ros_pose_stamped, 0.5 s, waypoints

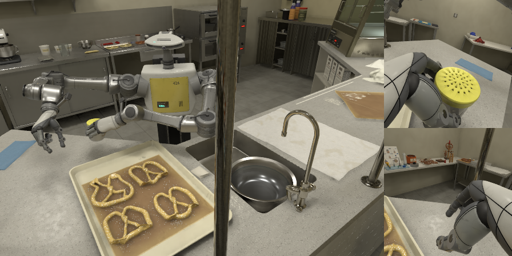R 660 -431 1133, 37 38 -85, 87 -46 17, 26, tips 14 22 134, 17 80 136, 7 47 80, -11 43 72. L 385 -364 1049, -54 -57 -62, -66 74 -11, 64, tips 12 -12 134, 25 -92 136, 6 -93 135, -11 -88 132. Base. Camera 1517 61 1670, -87 3 -49, 6 100 -3
right_pose: {position: {x: 0.6600, y: -0.4313, z: 1.1329}, orientation: {x: -0.811, y: -0.517, z: -0.266, w: 0.063}}
right_gripper: {position: 0.0257}
right_thumb: {thumb_x: 0.0138, thumb_y: 0.0217, thumb_z: 0.1343}
right_index: {index_x: 0.0166, index_y: 0.0802, index_z: 0.1356}
right_middle: {middle_x: 0.0069, middle_y: 0.0470, middle_z: 0.0800}
right_ring: {ring_x: -0.0107, ring_y: 0.0434, ring_z: 0.0715}
left_pose: {position: {x: 0.3849, y: -0.3643, z: 1.0486}, orientation: {x: 0.298, y: -0.850, z: 0.198, w: 0.386}}
left_gripper: {position: 0.0643}
left_thumb: {thumb_x: 0.0123, thumb_y: -0.0120, thumb_z: 0.1338}
left_index: {index_x: 0.0247, index_y: -0.0922, index_z: 0.1355}
left_middle: {middle_x: 0.0062, middle_y: -0.0928, middle_z: 0.1352}
left_ring: {ring_x: -0.0110, ring_y: -0.0881, ring_z: 0.1319}
base: {forward: 0.0000, left: 0.0000, turn_left: 0.000}

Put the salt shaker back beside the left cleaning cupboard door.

right_pose: {position: {x: 0.6602, y: -0.4307, z: 1.1332}, orientation: {x: -0.811, y: -0.517, z: -0.266, w: 0.063}}
right_gripper: {position: 0.0262}
right_thumb: {thumb_x: 0.0139, thumb_y: 0.0215, thumb_z: 0.1344}
right_index: {index_x: 0.0162, index_y: 0.0796, index_z: 0.1356}
right_middle: {middle_x: 0.0068, middle_y: 0.0470, middle_z: 0.0794}
right_ring: {ring_x: -0.0108, ring_y: 0.0433, ring_z: 0.0716}
left_pose: {position: {x: 0.3489, y: -0.3824, z: 1.0486}, orientation: {x: 0.284, y: -0.846, z: 0.142, w: 0.430}}
left_gripper: {position: 0.0501}
left_thumb: {thumb_x: 0.0103, thumb_y: -0.0341, thumb_z: 0.1300}
left_index: {index_x: 0.0238, index_y: -0.0792, index_z: 0.1342}
left_middle: {middle_x: 0.0062, middle_y: -0.0858, middle_z: 0.1344}
left_ring: {ring_x: -0.0115, ring_y: -0.0865, ring_z: 0.1324}
base: {forward: -0.0001, left: 0.0000, turn_left: 0.000}
